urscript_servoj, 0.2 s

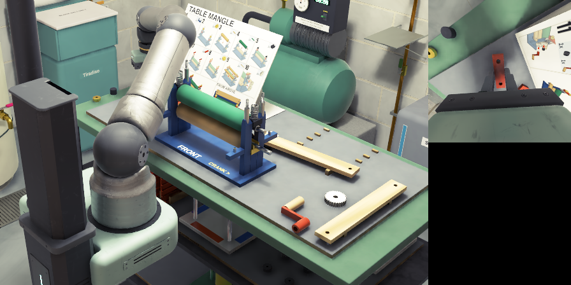R joints -25 65 49 58 -45 73 0, 517 486 52, 0 0 -100, 92 -39 0, 22. Torso joints 526. Base. Camera -645 -963 904, 62 61 -50, 71 -70 2
servoj([-0.4283, 1.1364, 0.8508, 1.0153, -0.7894, 1.2778, -0.0086])
rq_move(205)
set_torso([0.526])
set_base([0.000, 0.000, 0.0000])

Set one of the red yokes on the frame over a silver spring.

servoj([-0.3821, 1.0311, 0.8622, 1.0936, -0.7380, 1.3050, 0.1361])
rq_move(255)
set_base([0.000, 0.000, -0.0001])
